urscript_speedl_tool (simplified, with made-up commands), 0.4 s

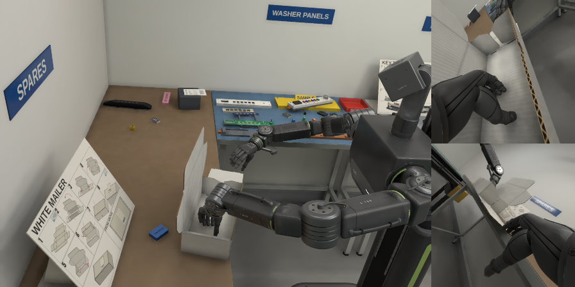R 176 922 1372, -46 79 -41, -45 -60 -66, 80, tips 13 -7 104, 18 86 105, 4 86 105, -11 86 103, -24 85 87. L 66 892 961, 2 99 -11, 24 -12 -96, 43, tips 13 -11 104, 18 -66 105, 4 -68 105, -11 -68 102, -23 -71 91. Base. Camera 1709, 4 51 86, 100 -8 0

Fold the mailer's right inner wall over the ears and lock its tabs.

right: speedl(in_tool([0.014, -0.020, 0.027, -0.01, -0.13, 0.10]), a=5)
right: rq_move(3)
right: set_thumb([0.000, 0.000, 0.000])
right: set_index([0.000, 0.000, 0.000])
right: set_middle([0.000, 0.000, 0.000])
right: set_ring([0.000, 0.000, 0.000])
right: set_little([0.000, 0.000, 0.000])
left: speedl(in_tool([0.000, 0.000, 0.000, 0.00, 0.00, 0.00]), a=5)
left: rq_move(104)
left: set_thumb([0.000, 0.000, 0.000])
left: set_index([0.000, -0.006, 0.000])
left: set_middle([-0.002, 0.000, 0.002])
left: set_ring([0.000, 0.000, 0.000])
left: set_little([0.000, 0.000, 0.000])
set_base([0.000, 0.000, 0.000])
